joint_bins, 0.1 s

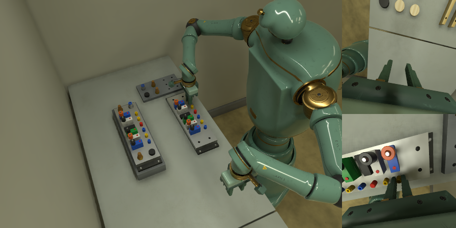R joints 77 52 -87 122 104 -103 96, 400 -209 852, 0 0 -100, 11 -99 0, 14. L joints 78 73 -61 116 132 -125 2, 424 367 982, 0 0 -100, 99 11 0, 36. Torso joints 292. Camera 722 759 1920, -15 -64 -75, -96 28 -5

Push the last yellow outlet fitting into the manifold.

128 128 128 128 127 128 128 0 128 128 128 128 128 128 128 83 128
